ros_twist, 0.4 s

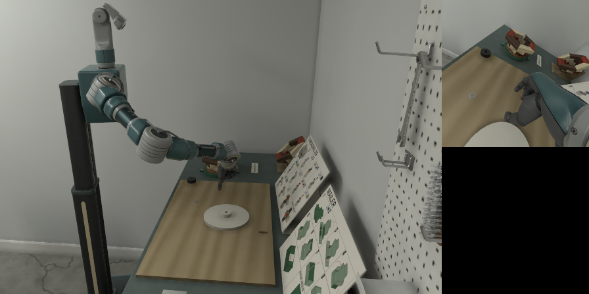R 507 -160 963, -16 5 -99, 28 96 1, 35, tips 15 12 124, 15 81 126, 7 43 74, -10 40 66, -22 39 60. Base. Camera 335 -1541 1648, 12 93 -35, 99 -12 0

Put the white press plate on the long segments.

twist: {linear: {x: 0.013, y: -0.217, z: -0.031}, angular: {x: 0.05, y: 0.14, z: -0.24}}
gripper: {position: 0.035}
thumb: {thumb_x: 0.000, thumb_y: 0.000, thumb_z: 0.000}
index: {index_x: 0.000, index_y: 0.000, index_z: 0.000}
middle: {middle_x: 0.000, middle_y: 0.000, middle_z: 0.000}
ring: {ring_x: 0.000, ring_y: 0.000, ring_z: 0.000}
little: {little_x: 0.000, little_y: 0.000, little_z: 0.000}
cmd_vel: {linear: {x: 0.000, y: 0.000}, angular: {z: 0.000}}
